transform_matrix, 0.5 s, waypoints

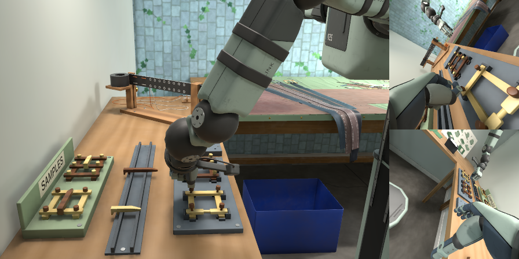R 328 -207 68, -1 0 -100, 36 93 -1, 81, tips 13 -10 103, 18 89 104, 3 90 105, -11 90 102. L 481 220 38, 11 -15 -98, -7 99 -16, 0, tips 29 -54 86, 17 -35 54, 4 -34 54, -8 -32 49. Base. Camera 440 859 399, 3 -94 -34, -100 -3 1
right matrix: -0.934 0.356 -0.012 0.328 0.356 0.935 -0.003 -0.207 0.010 -0.007 -1.000 0.068; gripper: 0.081; thumb: 0.013 -0.010 0.103; index: 0.018 0.089 0.104; middle: 0.003 0.090 0.105; ring: -0.011 0.090 0.102
left matrix: -0.991 -0.070 0.113 0.481 -0.087 0.985 -0.149 0.220 -0.101 -0.157 -0.982 0.038; gripper: 0.000; thumb: 0.029 -0.054 0.086; index: 0.017 -0.035 0.054; middle: 0.004 -0.034 0.054; ring: -0.008 -0.032 0.049
base: 0.000 0.000 0.000

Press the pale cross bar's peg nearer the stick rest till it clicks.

right matrix: -0.934 0.356 -0.012 0.328 0.356 0.935 -0.002 -0.207 0.011 -0.007 -1.000 0.068
left matrix: -0.991 -0.070 0.112 0.480 -0.087 0.985 -0.148 0.230 -0.100 -0.156 -0.983 0.033; thumb: 0.029 -0.055 0.086; ring: -0.008 -0.032 0.050
